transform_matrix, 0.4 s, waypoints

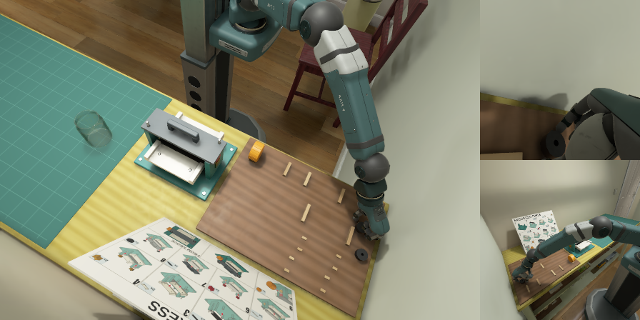R 681 -439 31, 0 0 -100, 80 -59 0, 27, tips 15 18 125, 15 76 126, 6 43 74. Base. Camera 385 -801 790, -14 44 -89, 88 46 9
matrix: 0.594 0.804 0.003 0.681 0.804 -0.594 0.000 -0.439 0.001 0.002 -1.000 0.031; gripper: 0.027; thumb: 0.015 0.018 0.125; index: 0.015 0.076 0.126; middle: 0.006 0.043 0.074
base: 0.000 0.000 0.000

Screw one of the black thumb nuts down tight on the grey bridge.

matrix: 0.594 0.804 0.002 0.681 0.804 -0.594 -0.002 -0.438 -0.001 0.003 -1.000 0.031; gripper: 0.018; thumb: 0.015 0.024 0.125; index: 0.015 0.070 0.126
